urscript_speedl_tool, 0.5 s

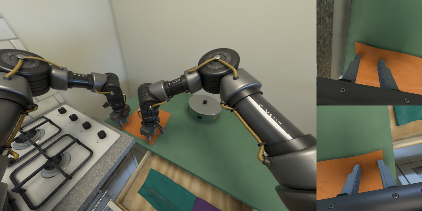R -39 519 331, 0 100 0, -48 0 -88, 36. L -213 520 422, 0 100 0, 47 0 88, 36. Base. Head -1 41. Camera 1388, 0 66 75, 100 0 0

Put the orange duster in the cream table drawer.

speedl(in_tool([0.000, 0.000, 0.013, 0.00, 0.00, 0.00]), a=5) # right
rq_move(171) # right
speedl(in_tool([0.000, -0.001, 0.013, 0.00, 0.00, 0.00]), a=5) # left
rq_move(171) # left
set_base([0.000, 0.000, 0.000])
set_head([0.00, 0.00])
